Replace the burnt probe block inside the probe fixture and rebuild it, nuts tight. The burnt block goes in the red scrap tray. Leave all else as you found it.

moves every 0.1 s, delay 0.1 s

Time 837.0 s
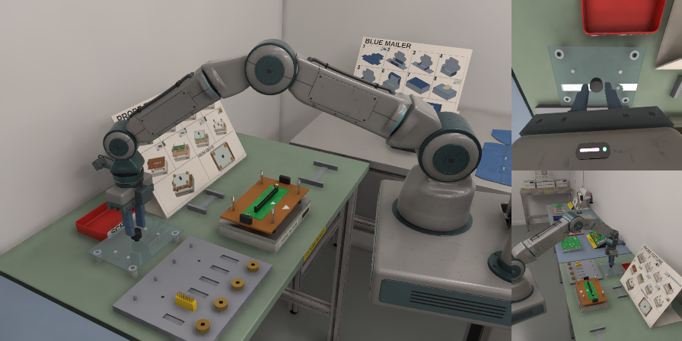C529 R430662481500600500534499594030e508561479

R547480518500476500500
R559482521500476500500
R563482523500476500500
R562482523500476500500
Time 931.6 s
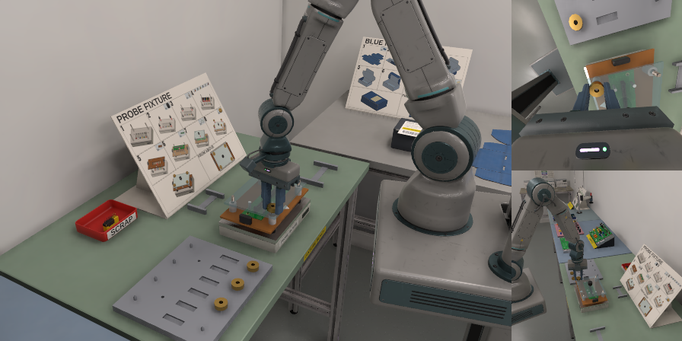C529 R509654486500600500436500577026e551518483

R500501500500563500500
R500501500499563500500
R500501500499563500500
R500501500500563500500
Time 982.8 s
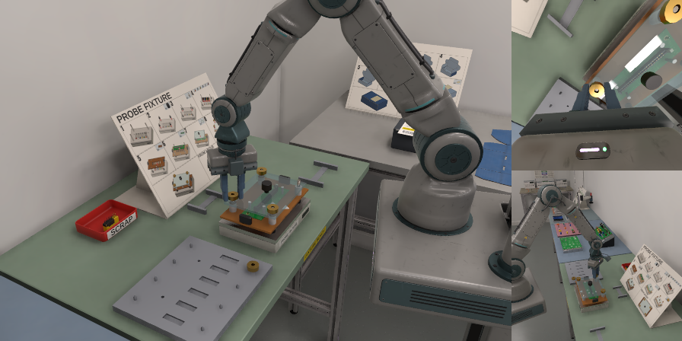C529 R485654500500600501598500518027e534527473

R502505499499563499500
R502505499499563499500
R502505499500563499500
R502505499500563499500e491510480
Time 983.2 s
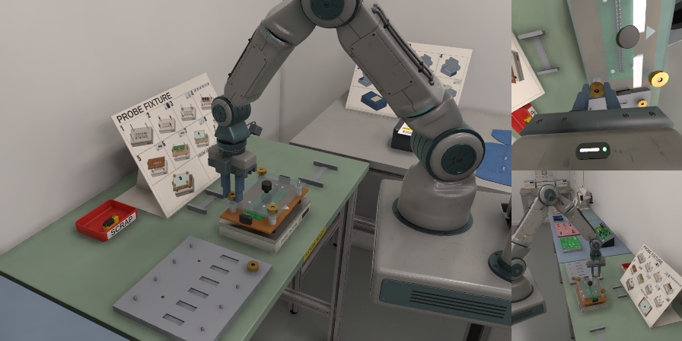C529 R485654499500600500576500435027e531529465

R502506499500563499500e490511480
R502506499500563499500e489512479
R502506499500560499500
R502506499500548499500
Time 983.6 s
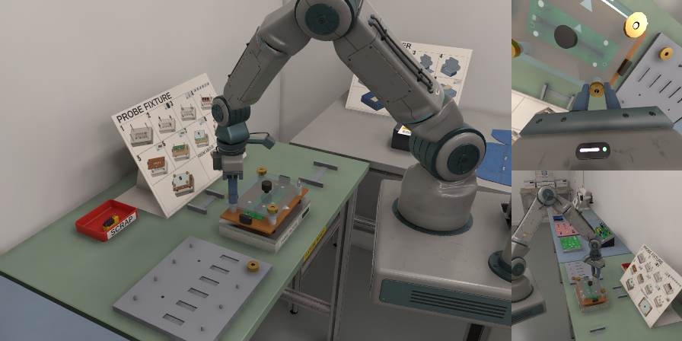C529 R485654499500600500486500401027e527533454

R502506499500533499500
R502506499500517499500
hold
hold
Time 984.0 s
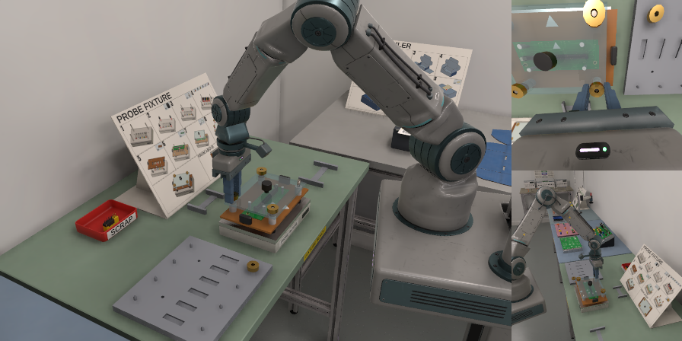C529 R485654499500600501456501410027e526535450

R501503500
R501501500499499499515
R501500500499499499507
hold
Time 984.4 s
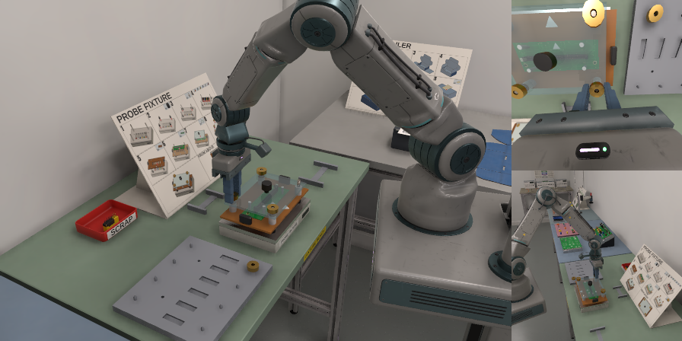C529 R485654499500600500457500410034e526535450

hold
R500501499500496500500
R500501500500475500500
R500500500500452500500
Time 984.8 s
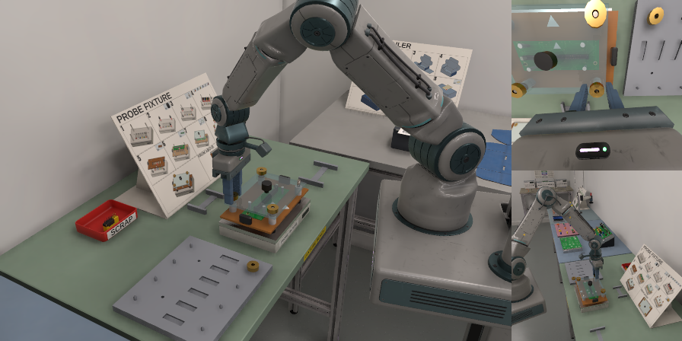C529 R485654499501600500462500408034e526535451

R500499501500440500500
R500499500500437500500
R499500500499437500500
R499500500499437501500
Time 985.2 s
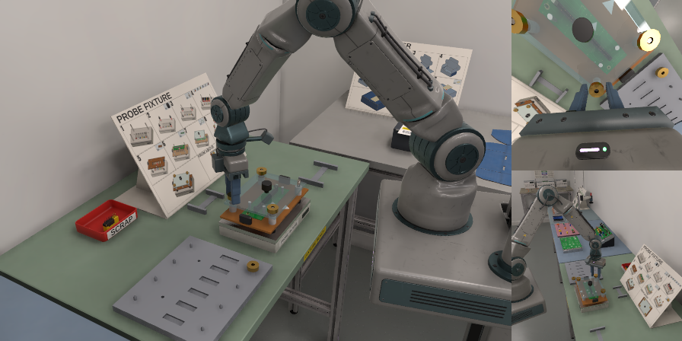C529 R485654499501600500554500416034e529530461

R500500500499438501500
R501499500500438501500
R500500500500437500500
R500500500500437500500
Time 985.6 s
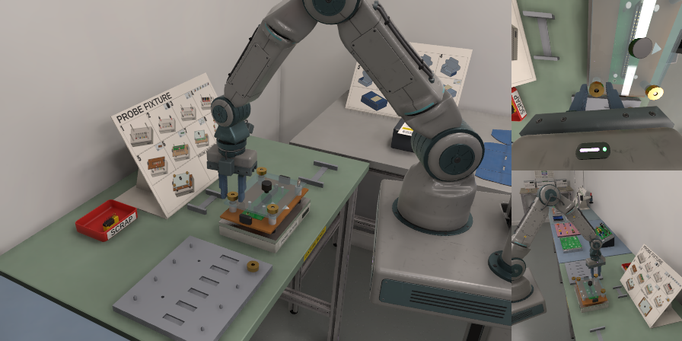C529 R485654499500600500599500489034e533528470

R500500500500438500500
R500499500500438501500
R500500500500437500500
R500500500500437500500
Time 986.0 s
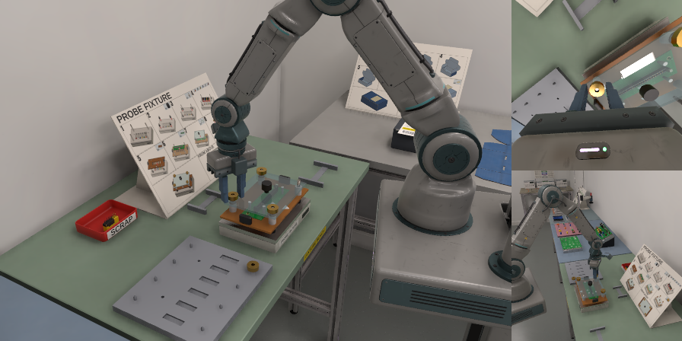C529 R485654499500600500570500571034e535527478

R500500500500438500500
R500500500500438500500
R500500500500437500500
R500500500500437500500
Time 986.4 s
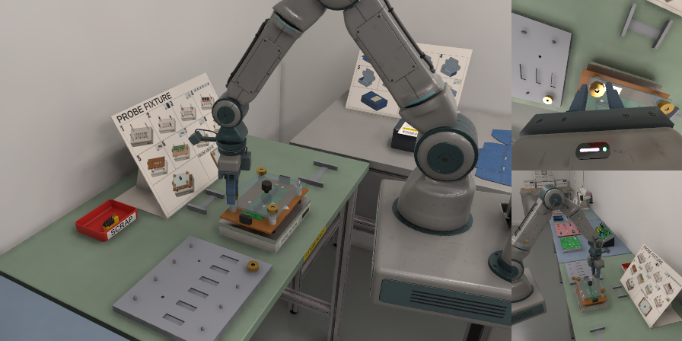C529 R485654499501600500488500599034e538527487

R500500500500438501500
R500500500500438501500
R500500500500437500500
R500500500500437500500
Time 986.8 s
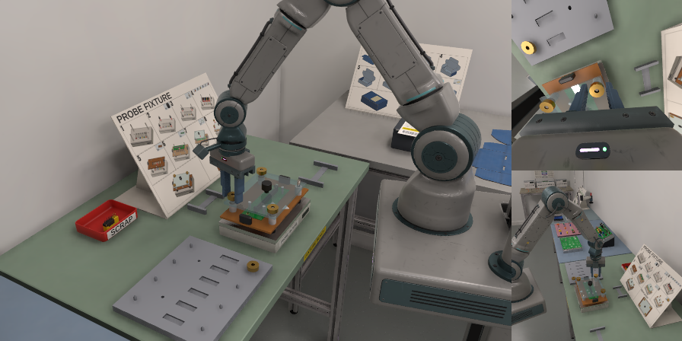C529 R485654499501600500415500553034e541528496

R500500500500438500500
R500500500500438501500
R500500501500437501500
R501500501500437501500
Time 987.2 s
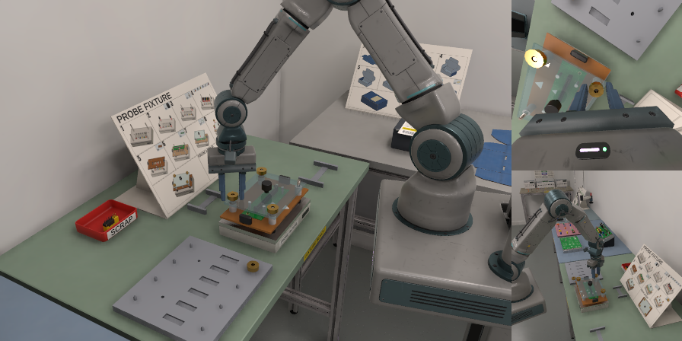C529 R485655499501600500403501478034e543530503

R500500500500438500500
R500500500500440500500
R500500500500452501500
R500500500500468501489
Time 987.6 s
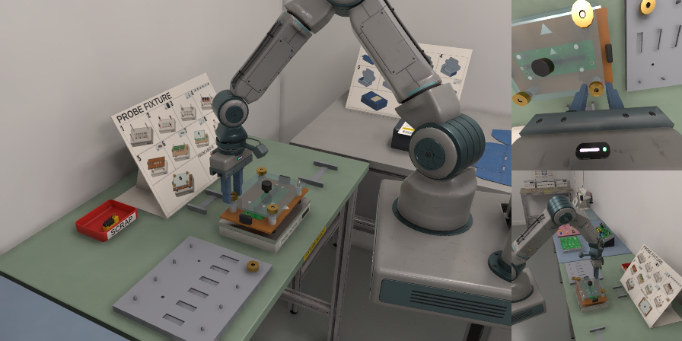C529 R485655500501600500460500408034e546535514

R500499500500484500500
hold
R500500500
R500500500500504500500
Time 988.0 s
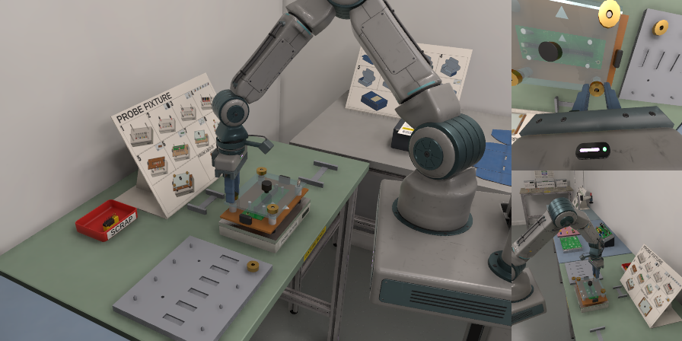C529 R485655499501600500474500404027e547536516

R500500500500525500494
R500500500500548500500
R500500500500560500500
R500500499500562499500
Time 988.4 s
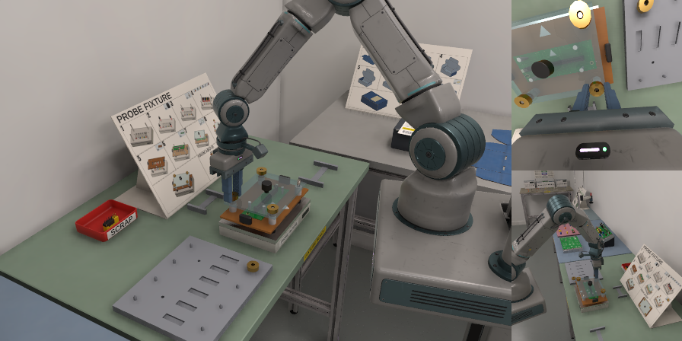C529 R485655500501600500427500432027e545533509

R500500499500563499500
R500500499500563499500
R500501499500563499500
R500501499500563499500
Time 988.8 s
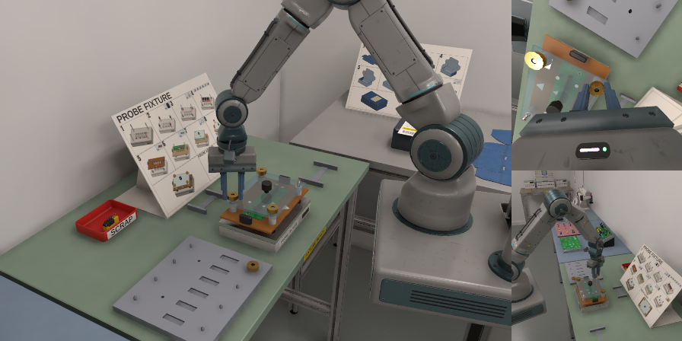C529 R485654500500600500401500515027e542529500

R500501499499563499500
R500501499499562499500
R499501499500562499500
R499501499500563499500
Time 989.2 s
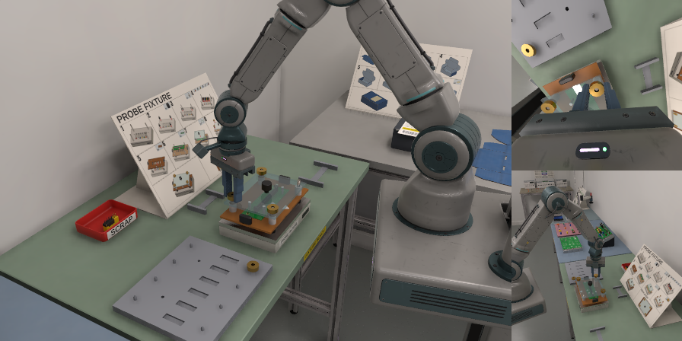C529 R485654500500600500450500587027e539527491

R499501499500563500500
R499501500500562500500
R499501500500562500500
R499501500500563500500
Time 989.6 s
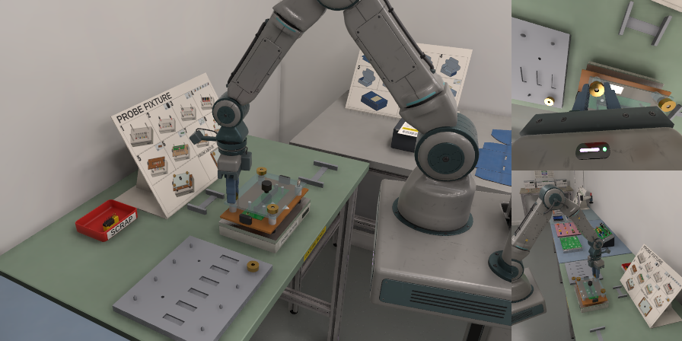C529 R485654499500600500537499593027e537527482

R500501500500563500500
R500501500500563500500
R500501500500563500500
R500501500500562499500
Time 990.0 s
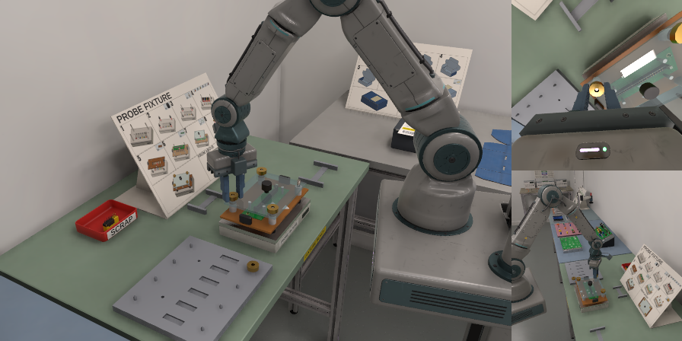C529 R485654499500600501592500539027e535527475

R500501500499562499500
R500501500500563500500
R500501500500563500500
R500501500500563499500
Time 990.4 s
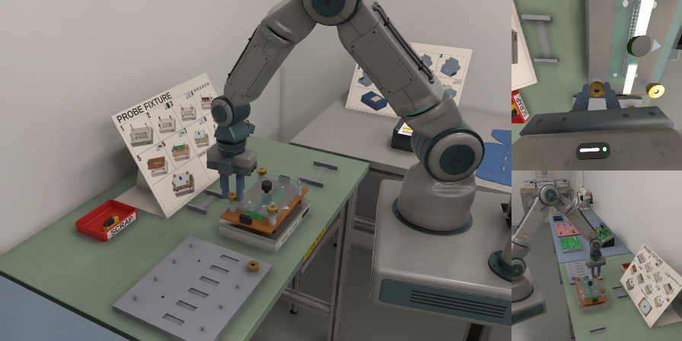C529 R485654499500600500588500453027e532529467

R501502500500563499500
R501502500500562499500
R501502500500562499500
R501502500501560499500
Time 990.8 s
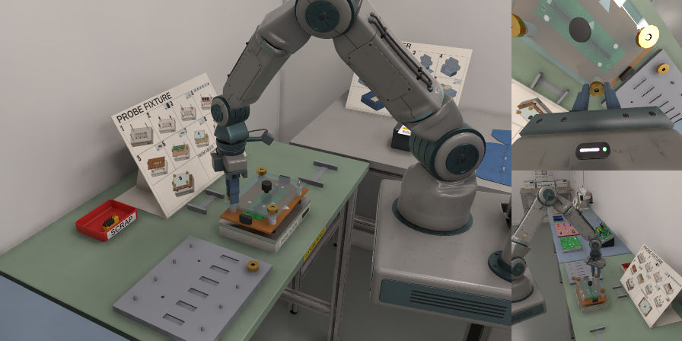C529 R485654499500600500519500402027e528532458

R501502500501548499500
R501502500500533499514
R501502500500517499507
hold
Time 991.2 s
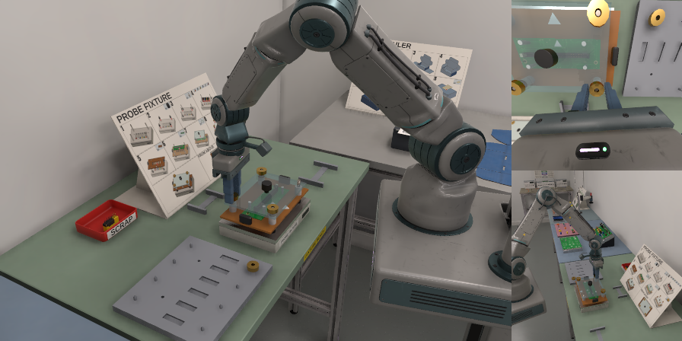C529 R485654499501600500458500409041e526535450

hold
hold
hold
R500500500500475500500
R500500500500450501500
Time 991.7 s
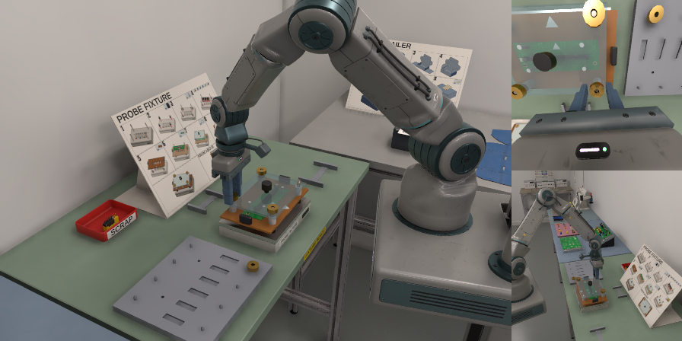C529 R485654499501600500468501405034e526535451

R500499501499438501500
R500499500499437500500
R500499499500437500500
R500500500500437501500
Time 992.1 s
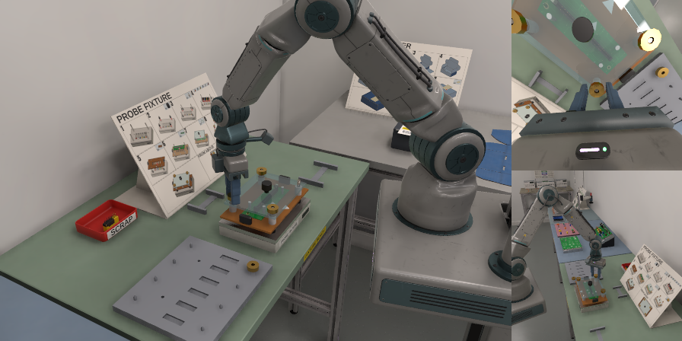C529 R485654499501600500554500416034e529531460

R500499501500438501500
R500500501500438500500
R500500499500437500500
R500500499500437500500
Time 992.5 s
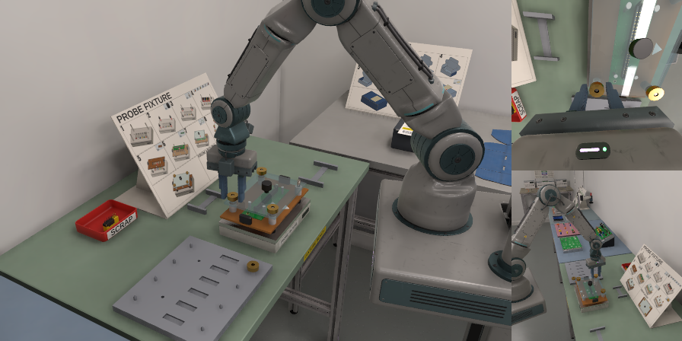C529 R485655499501600501597500478034e531529467

R500499500499437500500
R500499501499438500500
R500500500500438500500
R500500500500437501500
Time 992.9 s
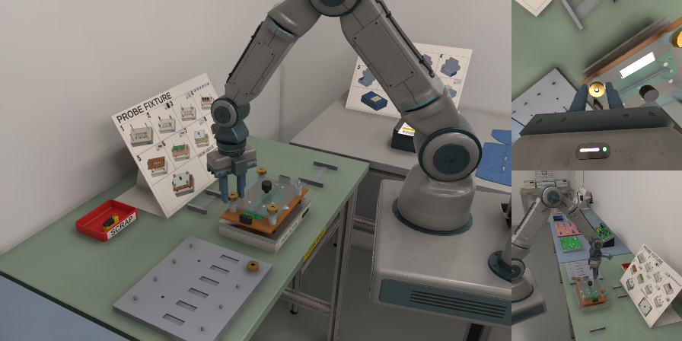C529 R485654500501600500578500562034e534527476

R500500499500437500500
R500500500500438500500
R500500500500438500500
R500500500500437500500
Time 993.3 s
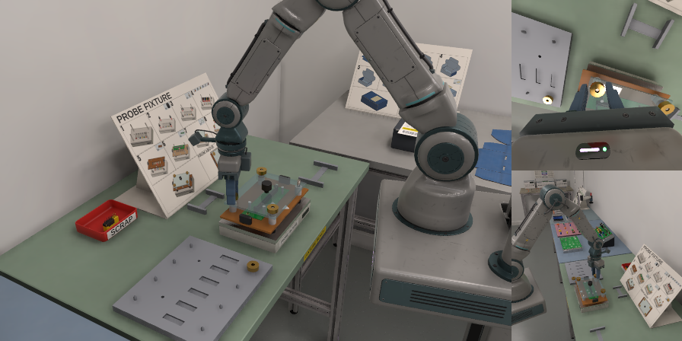C529 R485655499501600500500500600034e537527484

R500500500500437501500
R500500500500438501500
R500500500500438500500
R500500500500437500500
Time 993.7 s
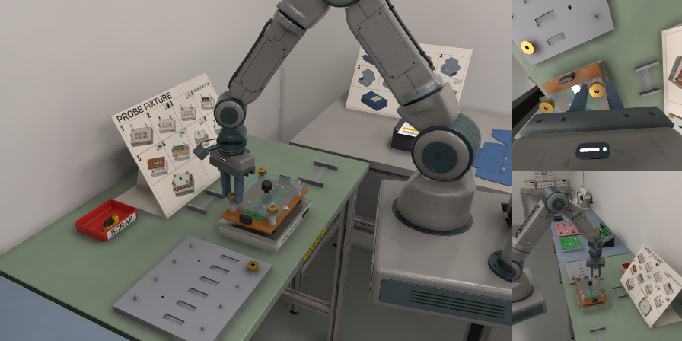C529 R485655499500600500422500562034e540528493

R500500501500437501500
R500500501500438501500
R500499500500438500500
R500499500500437500500
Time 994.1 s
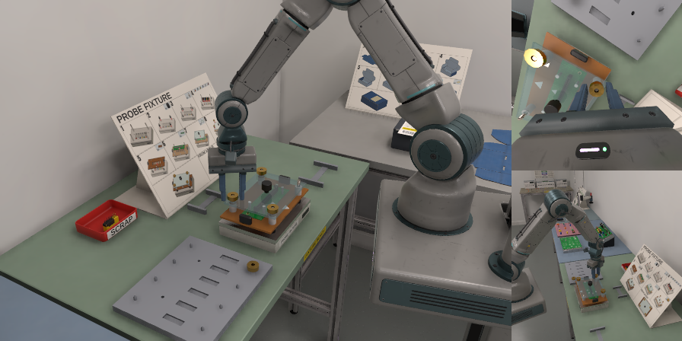C529 R485655499501600500406501467034e543531505

R500500500500437501500
R501500500500440501500
R500500500500453501500
R500500500500468500486
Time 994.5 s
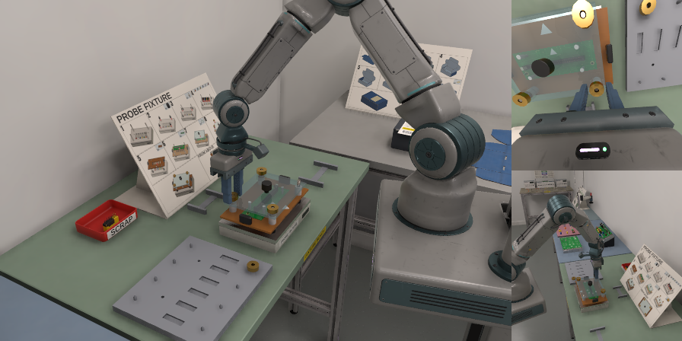C529 R485655499501600500454500411034e546534512

R500500500500484500500
R500500500500494500500
hold
R500500500500504500500
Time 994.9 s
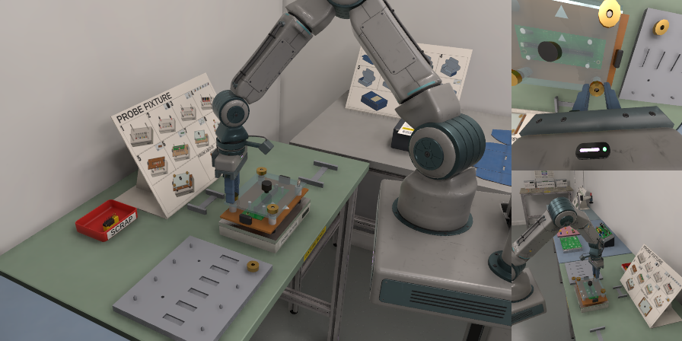C529 R485655500501600500474500403027e546536515

R500500500500525500490
R500500500500547500500
R500501500500559499500
R500501499499562499500
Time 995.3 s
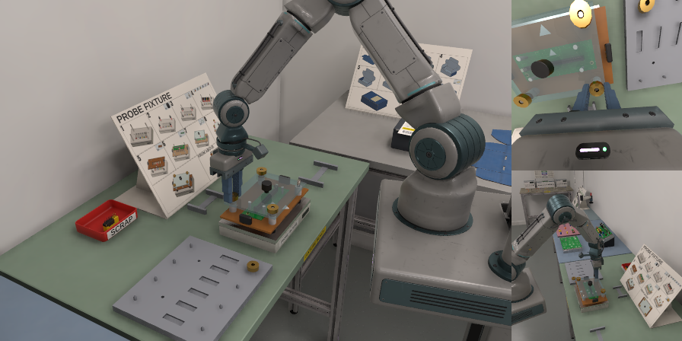C529 R485655500501600500427501431027e545533509

R500501499500562499500
R500501499500562499500
R500501499500562499500
R500501499500561499500
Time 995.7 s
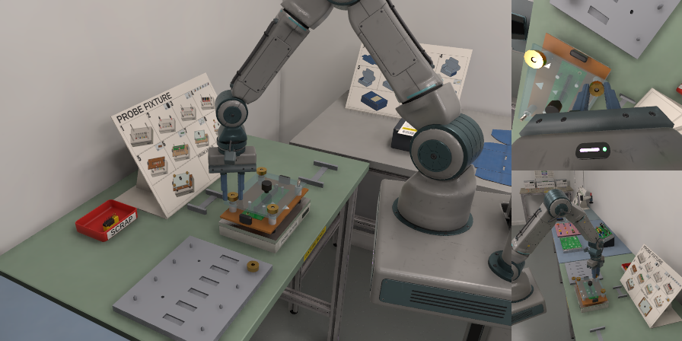C529 R485655500500600500401500513027e542529500

R500501499500561499500
R500501499499562499500
R499501499499562499500
R499501499499561499500
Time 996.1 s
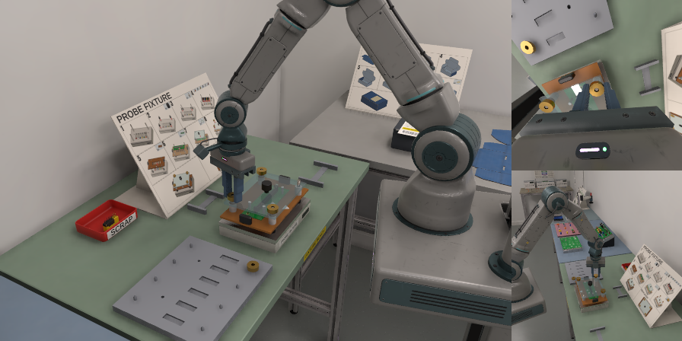C529 R485655500500600500447500585027e539527491

R499501499499561499500
R499501499500562500500
R499501499500562500500
R499501500500562500500
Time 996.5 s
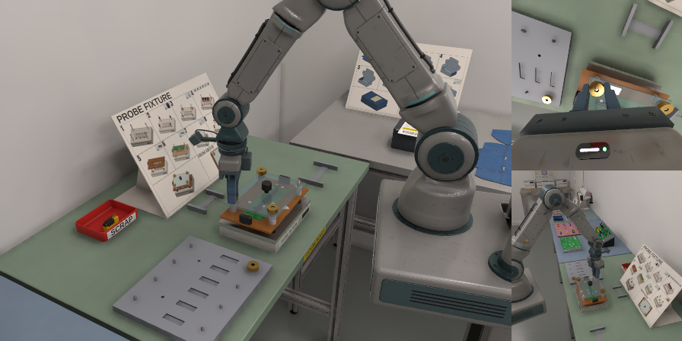C529 R485655499500600500532500595027e537527482

R499501500500561500500
R499501500500561499500
R500501500499562499500
R500501500500562500500
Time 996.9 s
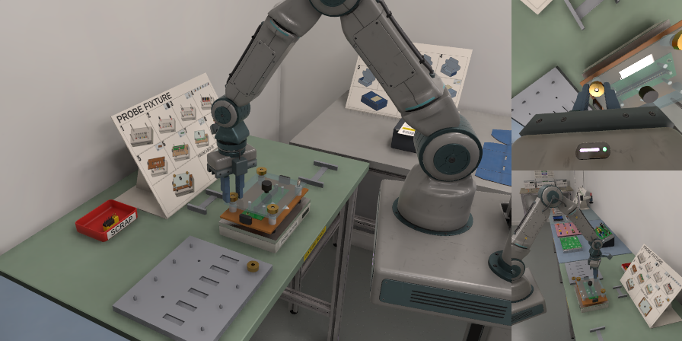C529 R485654499500600500593500536027e534527474

R500501500500562500500e494504482
R500502500500562499500
R500502500500562499500
R500502500500561499500
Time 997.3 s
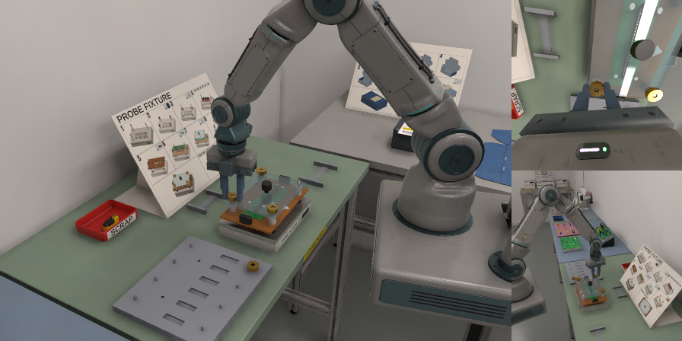C529 R485654499500600500587500450027e531529466

R501502500500561499500
R501502500500562499500
R501502500500562499500
R501502500500562499500
